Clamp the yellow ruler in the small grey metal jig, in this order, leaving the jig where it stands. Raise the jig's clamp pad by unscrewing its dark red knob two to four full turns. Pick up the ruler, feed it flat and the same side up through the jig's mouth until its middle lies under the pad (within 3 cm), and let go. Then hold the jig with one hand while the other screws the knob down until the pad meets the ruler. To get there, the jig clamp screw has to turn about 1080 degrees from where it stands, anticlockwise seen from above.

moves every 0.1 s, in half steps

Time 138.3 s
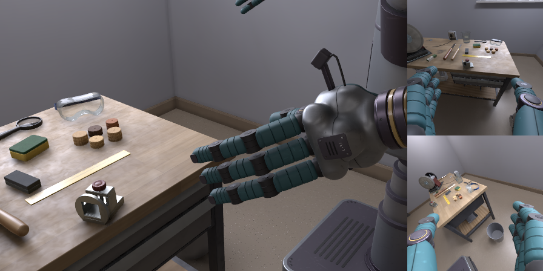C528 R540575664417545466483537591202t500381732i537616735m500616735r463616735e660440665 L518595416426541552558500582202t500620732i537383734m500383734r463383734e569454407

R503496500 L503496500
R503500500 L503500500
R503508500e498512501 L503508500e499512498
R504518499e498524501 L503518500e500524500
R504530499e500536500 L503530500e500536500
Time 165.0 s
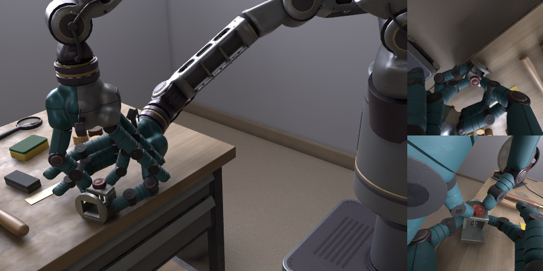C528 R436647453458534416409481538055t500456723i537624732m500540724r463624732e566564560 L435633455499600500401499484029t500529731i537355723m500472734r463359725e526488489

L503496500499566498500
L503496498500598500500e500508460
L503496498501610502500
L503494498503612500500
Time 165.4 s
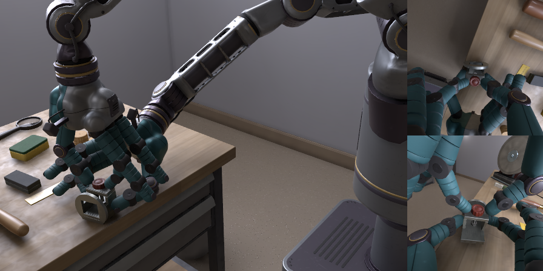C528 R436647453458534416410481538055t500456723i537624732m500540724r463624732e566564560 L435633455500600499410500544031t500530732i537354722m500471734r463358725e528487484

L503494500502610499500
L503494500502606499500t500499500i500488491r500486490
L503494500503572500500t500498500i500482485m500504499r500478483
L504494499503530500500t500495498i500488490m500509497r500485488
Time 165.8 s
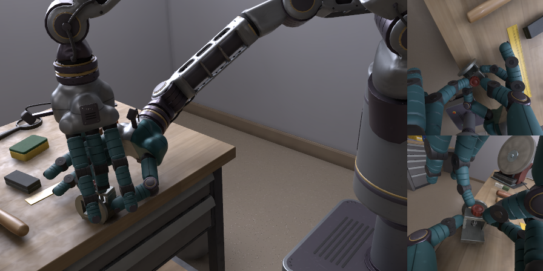C528 R436647453458534416409481538055t500456723i537624732m500540724r463624732e566564560 L435633455500600499463501593030t500529732i537346716m500471734r463347716e529487478

L503496500t500492498i500500499m500514496r500499499
L502496503500492500500t500492497i500508506m500512496r500510508
L504496502500460500500i500508506r500510508
L504496502500418500500i500504503r500510507
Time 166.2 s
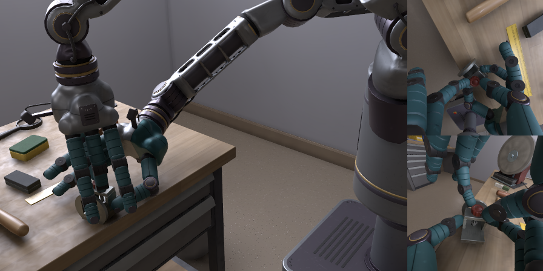C528 R436647453458534416409481538055t500456723i537624732m500540724r463624732e566564560 L435633455500600500455500589026t500527731i537355722m500473734r463349718e529487478

L503496500500394500500i500501501m500512496r500510507
L502496503498388501500t500493498i500501500r500510506e484512529
L502494503498388501500r500509506
L504494502498390501500
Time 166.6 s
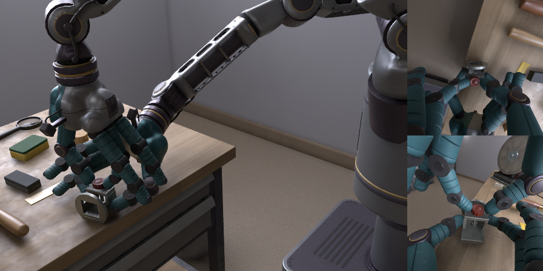C528 R436647453458534416409481538055t500456723i537624732m500540724r463624732e566564560 L435633454500600500404500530026t500528731i537359724m500473734r463361725e527488484

L502496503498404501500t500495499i500501501m500508498r500503502
L502496503498444501500t500499500i500500501m500502500r500498499
L502496503500482500500t500501500m500499500r500496497
L504496502m500499500
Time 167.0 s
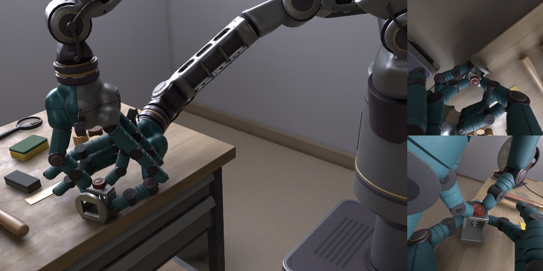C528 R436647453458534416409481538055t500456723i537624732m500540724r463624732e566564560 L435633454500600500401500483028t500528732i537358724m500472734r463361726e527488489

L504496502499518498500t500501499
L503496500497558500500
L503496500500594500500
L503496498501608502500
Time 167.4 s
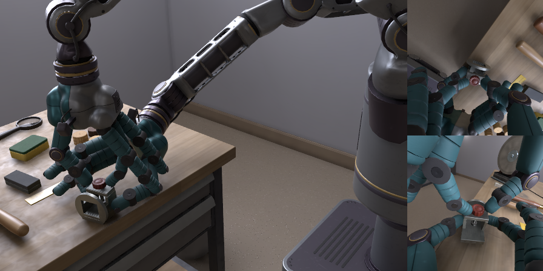C528 R436647453458534416409481538055t500456723i537624732m500539724r463624732e566564560 L435633455500600499402501521030t500529731i537360726m500471734r463359724e527488486

L503494498503610500500m500500499
L503494500502610499500
L503494500502610499500t500502501i500492494m500499500r500493496
L503494500503580500500i500476481r500477482e499510466
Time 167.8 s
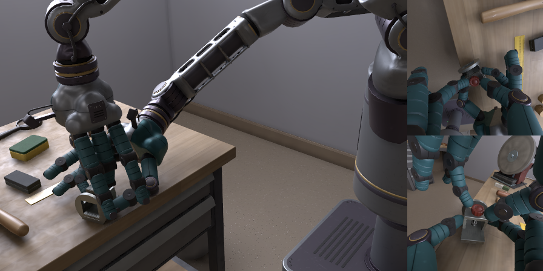C528 R436647453458534416409481538055t500456723i537624732m500540724r463624732e566564560 L435633455500600499440501580031t500529731i537360726m500470734r463359724e529487480

L503494498503538500500t500499500i500478483m500505499r500482486
Lt500494498i500488490m500510497r500496496
L504498502500496500500t500492497i500503502m500513496r500510508
L504496502500466500500t500494498i500510508r500510508
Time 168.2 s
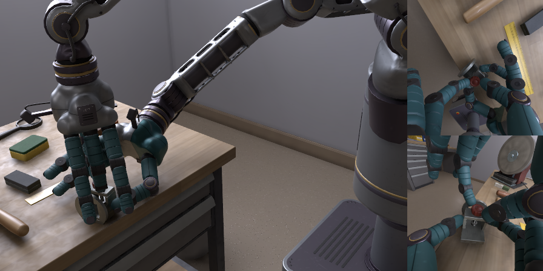C528 R436647453458534416409481538055t500456723i537624732m500540724r463624732e566564560 L435633455500600500464500593026t500528730i537348717m500473733r463345714e529487477

L504496502501426502500t500494499i500507505r500510507
L502496503501396502500i500504503r500511507
L502496503500388500500i500503502r500511507
L502496503498388501500i500504502m500511497r500511506
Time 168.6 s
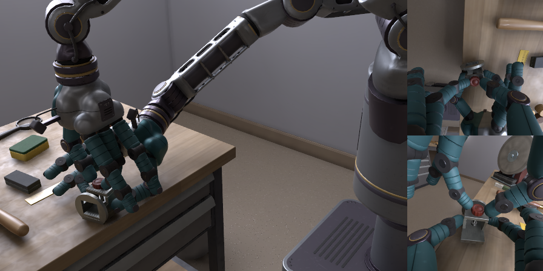C528 R436647453458534416409481538055t500456723i537624732m500539724r463624732e566564560 L435633454500600501415500552026t500527731i537355723m500473733r463359724e528487482

L502496503497390500500t500494498i500502501r500511506
L502494503497398500500t500495499m500509498r500506504e482516533
L502496503500434500500t500498499i500498499m500503499r500498499
L502496503500476500500t500501500m500499500r500493496
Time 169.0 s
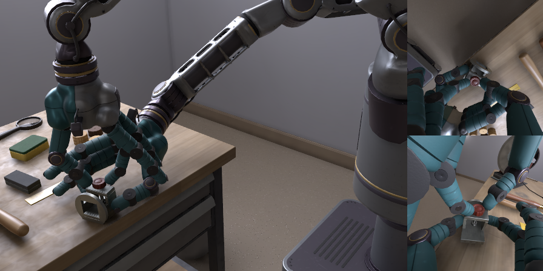C528 R436647453458534416409481538056t500456723i537624732m500540724r463624732e566564560 L435633454500600500401500485026t500528731i537357723m500473734r463367729e527488488

hold
L502496503497512500500
L503496500498548501500
L504496499500588500500
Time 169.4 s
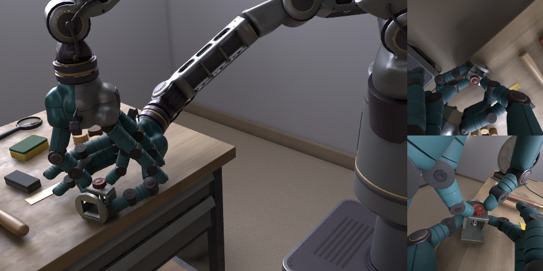C528 R436647453458534416409481538055t500456723i537624732m500539724r463624732e566564560 L435633455500600500400500498029t500529731i537356723m500472734r463361725e527488488

L505496496500608500500
L502496499503610500500m500501499
L503496500503610500500
L502494499503610500500
